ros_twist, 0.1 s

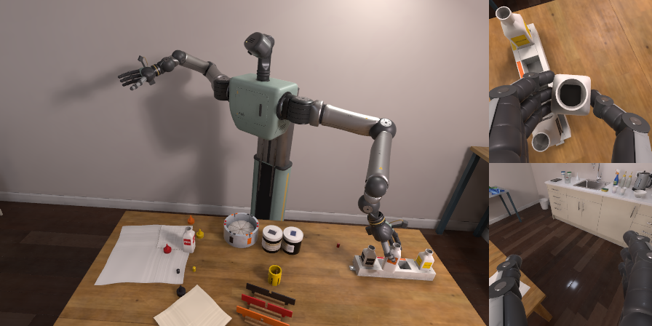R 436 -557 609, 92 -22 -34, -22 -97 3, 126, tips 0 -75 145, 23 74 147, 0 74 147, -23 74 147. L 183 779 174, -16 55 -82, 97 24 -3, 40, tips 0 30 144, 23 -28 147, 0 -28 147, -23 -27 147. Base. Camera 1212 829 1007, -69 -54 -49, -64 77 5

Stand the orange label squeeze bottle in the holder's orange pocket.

right_twist: {linear: {x: 0.000, y: 0.000, z: 0.000}, angular: {x: 0.00, y: 0.00, z: 0.00}}
right_gripper: {position: 0.126}
right_thumb: {thumb_x: 0.000, thumb_y: 0.000, thumb_z: 0.000}
right_index: {index_x: 0.000, index_y: 0.000, index_z: 0.000}
right_middle: {middle_x: 0.000, middle_y: 0.000, middle_z: 0.000}
right_ring: {ring_x: 0.000, ring_y: 0.000, ring_z: 0.000}
left_twist: {linear: {x: -0.220, y: 0.095, z: -0.026}, angular: {x: 0.05, y: -0.01, z: 0.74}}
left_gripper: {position: 0.025}
left_thumb: {thumb_x: 0.000, thumb_y: 0.000, thumb_z: 0.000}
left_index: {index_x: 0.000, index_y: 0.000, index_z: 0.000}
left_middle: {middle_x: 0.000, middle_y: 0.000, middle_z: 0.000}
left_ring: {ring_x: 0.000, ring_y: 0.000, ring_z: 0.000}
cmd_vel: {linear: {x: 0.000, y: 0.000}, angular: {z: 0.00}}
